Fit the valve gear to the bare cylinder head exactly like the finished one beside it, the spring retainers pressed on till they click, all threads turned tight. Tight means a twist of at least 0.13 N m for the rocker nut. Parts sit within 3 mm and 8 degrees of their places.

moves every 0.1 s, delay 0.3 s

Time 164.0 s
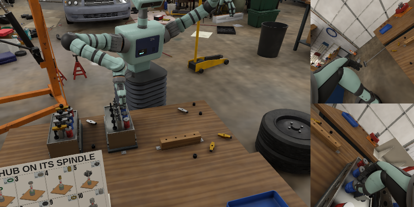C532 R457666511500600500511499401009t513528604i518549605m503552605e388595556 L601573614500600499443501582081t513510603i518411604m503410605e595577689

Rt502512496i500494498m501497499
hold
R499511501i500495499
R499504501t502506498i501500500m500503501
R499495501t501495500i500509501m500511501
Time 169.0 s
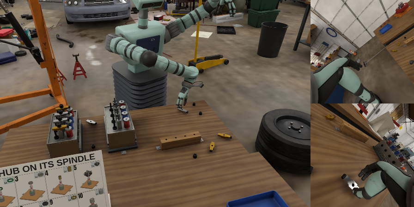C532 R541697557499600500435500424030t513518604i520561605m505561605e490621561 L602574614500600500443500582081t513510603i518411604m503410605e595577689

hold
hold
hold
R498498499
hold
R498499500
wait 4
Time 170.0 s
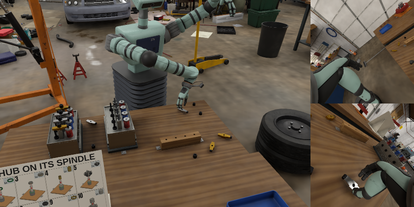C532 R541697556500600500435500424030t513518604i520561605m505561605e490622561 L602574614500600500443500582081t513510603i518411604m503410605e595577689

hold
R499505500
R499512500
R499513501
R499509501t500502500i500498500m500498500
R499505500t500504500i500496500m500496500
Rm500496500
R498499500t500504500i500496500m500496500
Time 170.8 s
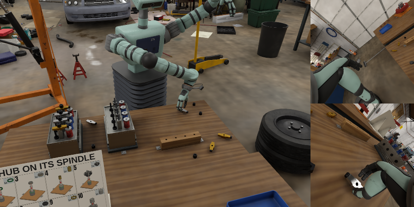C532 R541701556500600500435500424030t513518604i520561605m505561605e491625562 L602574614500600500443500582081t513510603i518411604m503410605e595577689

Rt500503500i500496500m500496500
Rt500503500i500496500m500496500
Rt500499500i500496500m500496500
Rt500503500i500499500m500499500
Rt501511497i499497499m500497498
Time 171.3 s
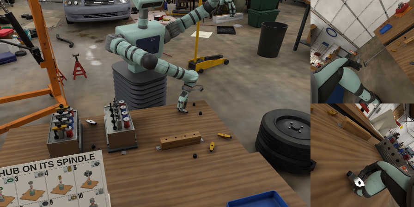C532 R541703556500600500435500424021t513522604i520556605m505556605e491626562 L602574614500600500443500582081t513510603i518411604m503410605e595577689

Rt502519494i499494498m500494497
Rt501519494i499493498m500493497
Ri499491497m499491496
Rm499491497
hold
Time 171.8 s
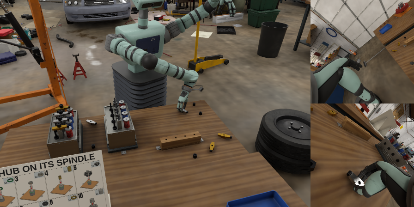C532 R541703556500600500435500424017t513524604i520554605m505554605e491626562 L602574614500600500443500582081t513510603i518411604m503410605e595577689

R499497500
R497488499500499500500e497496496
R493478497500498500500
R484473491500495500500
R473472483500492500500
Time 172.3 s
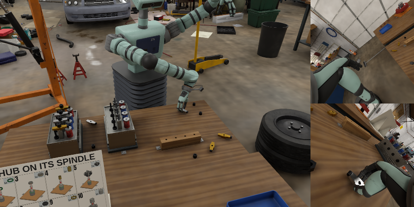C532 R541702556500600500435500424017t513524604i520554605m505554605e491626562 L602574614500600500443500582081t513510603i518411604m503410605e595577689

R465472477500489500500
R460472474500488500500
R458474472500488500500e454476474
R458476472500487501500e451480478
R457476472500487501500
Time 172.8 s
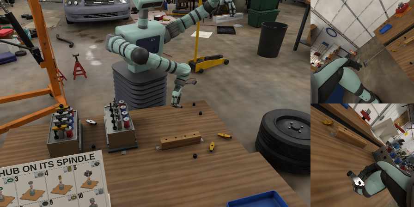C532 R528688547501600500447500415017t513524604i520554605m505554605e479614551 L602574613500600500443500582081t513510603i518411604m503410605e595577689

R457476472500487501500
R457477472500487501500
R457477472500488500500
R458477472500488500500
R458478472500487501500
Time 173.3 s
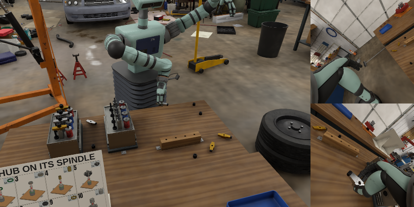C532 R505675532500600500469500405017t513524604i520554605m505554605e450600540 L602574614500600500443500582081t513510603i518411604m503410605e595577689

R458477472500487501500
R458477472500488500500
R457477472500488500500
R458478472499487500500
R458479472499487500500
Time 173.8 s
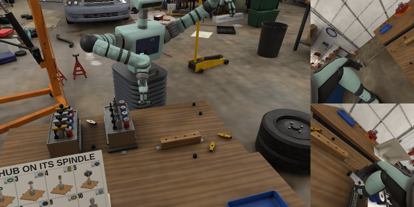C532 R482663516500600500494500400017t513524604i520554605m505554605e416593542 L602574613500600500443500582081t513510603i518411604m503410605e595577689

R459482473499488501500
R463489476499489501500
R469495480500491500500
R479499486500494500500
R488501492499496500500
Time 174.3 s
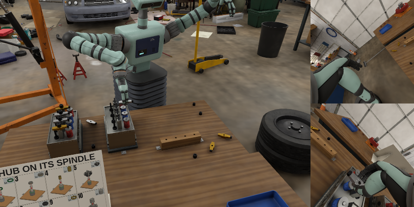C532 R459653501500600500518500402017t513524604i520554605m505554605e390593555 L601573613500600500443500582081t513510603i518411604m503410605e595577689

R494501497
hold
hold
hold
hold
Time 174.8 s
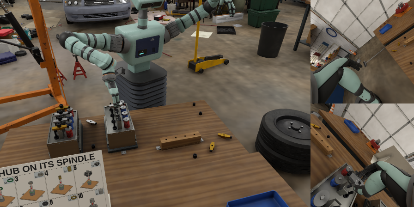C532 R451654495500600500527500404017t513524604i520554605m505554605e384594560 L601573613500600500443500582081t513510603i518411604m503410605e595577689

hold
R501498502
R502498503
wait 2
R499499501501499500500
hold
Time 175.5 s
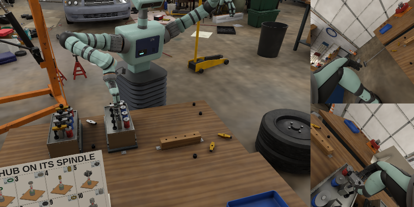C532 R452654495500600500526499404017t513524604i520554605m505554605e384594560 L601573613500600500443500582081t513510603i518411604m503410605e595577689

R500498501500500500500
hold
hold
R500499501
R501500500500501500500
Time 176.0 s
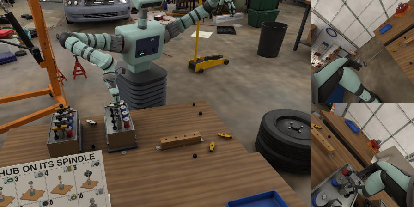C532 R452654495500600500527500404017t513524604i520554605m505554605e385594559 L601573613500600500443500582081t513510603i518411604m503410605e595577689

R501501500
R500502501
R499504501
R499506501
R500509501
R500511501
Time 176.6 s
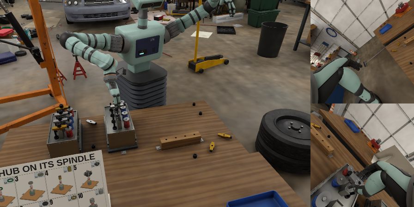C532 R452655495500600500526500403017t513524604i520554605m505554605e385594559 L602573613500600500443500582081t513510603i518411604m503410605e595577689

R500511501
R500510502
R500507502
R500504501
hold
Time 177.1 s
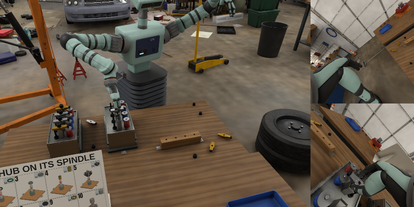C532 R452661495500600500526500403017t513524604i520554605m505554605e386595558 L601573613500600500443500582081t513510603i518411604m503410605e595577689

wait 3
R499498501
hold
R499498501
hold
hold
Rt500513496i499493498m500493497
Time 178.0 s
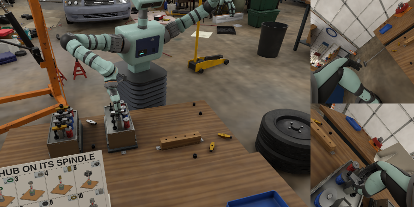C532 R452664495500600500526500403017t513524604i520554605m505554605e386596557 L601573613500600500443500582081t513510603i518411604m503410605e595577689

R500499501t500504499i500498499m500498499
Rt500499500i500501500m500501500
Rt500499500i500502500m500501500
Rt500499500i500502500m500502500
Rt500498500i500502500m500502500
Rt500496500i500504500m500506500
Rt500496500i500504500m500505500
hold
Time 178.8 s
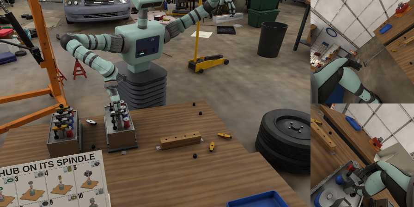C532 R452664495500600500526500403021t513522604i520556605m505556605e387596557 L601573613500600500443500582081t513510603i518411604m503410605e595577689

R499492501i500502500
R499485501
R500480501
R500479501
R500483501
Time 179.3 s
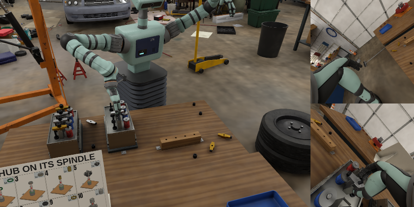C532 R452663495500600500526500403030t513518604i520560605m505561605e386596557 L602573613500600500443500582081t513510603i518411604m503410605e595577689

R500488501
R500493501
hold
hold
hold
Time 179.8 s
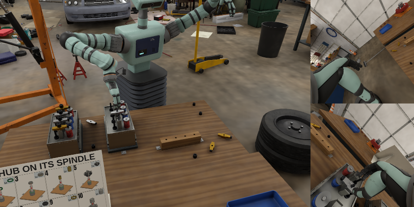C532 R452654495500600500526500403030t513518604i520561605m505561605e385594559 L601573613500600500443500582081t513510603i518411604m503410605e595577689

B502498506
B505496517
B509493530
B513490541
B517487551
B520486560
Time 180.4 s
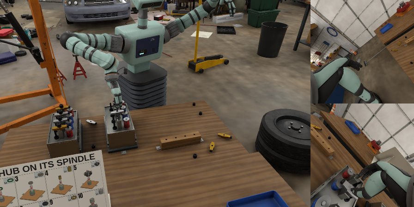C532 R456654494500600500528500404030t513518604i520561605m505561605e387594556 L602573616500600499441501581081t513510603i518411604m503410605e594577691

B522484568
B524483572
B525483574
B524483574
B523484571
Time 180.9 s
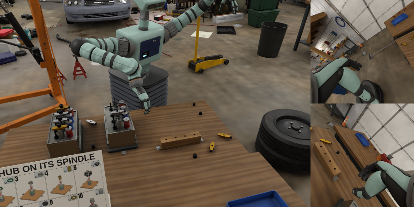C532 R491654482500600501548500412030t513518604i520561605m505561605e412594529 L610573631500600500425500567081t513510603i518411604m503410605e586577703

B522485566
B519486559
B516488551
R498497502 B513490540
B509493528
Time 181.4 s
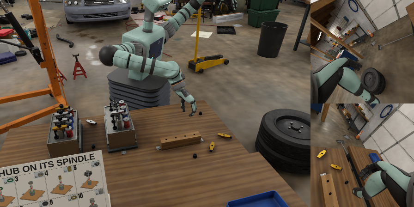C532 R541654478500600501570501428030t513518604i520561605m505561605e451594502 L614573654500600500410500544081t513510603i518411604m503410605e571577717

B505496516
hold
hold
hold
hold
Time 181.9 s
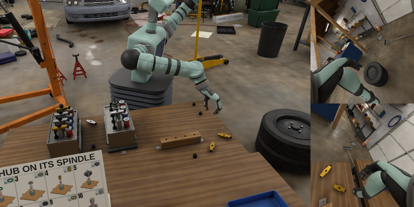C532 R565654481500600501579501439030t513518604i520561605m505561605e473594493 L614573666500600500405500531081t513510603i518411604m503410605e562577723

hold
R501508499500498500500
R501517497500496500500
R502528495500494500500
R504537494500492500500
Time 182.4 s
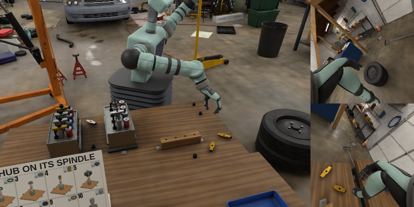C532 R565654482500600500579500439030t513518604i520561605m505561605e473594493 L613573666500600500405500531081t513510603i518411604m503410605e562577723

R505543494500491500500
R505545493500491499500
R505544493500491499500
R504542494499492500500
R503535495499493500500
